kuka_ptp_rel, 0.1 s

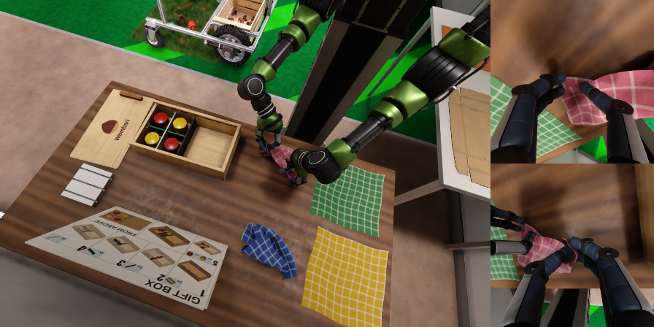R joints 21 -21 93 56 -81 57, 355 -187 87, 28 19 -94, -9 -97 -22, 0, tips 0 -5 146, 12 4 147, -12 7 147. L joints -33 17 48 38 -80 63, 406 -63 37, 2 2 -100, -74 -67 -2, 20, tips 0 19 145, 12 -18 147, -12 -18 146. Torso joints 843. Base. Camera 777 -179 813, -41 -8 -91, -34 94 7

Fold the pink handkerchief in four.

L: PTP_REL {A1 -0.12, A2 0.03, A3 -0.60, A4 -0.25, A5 0.77, A6 -0.27}
L: GRIP(20.2)
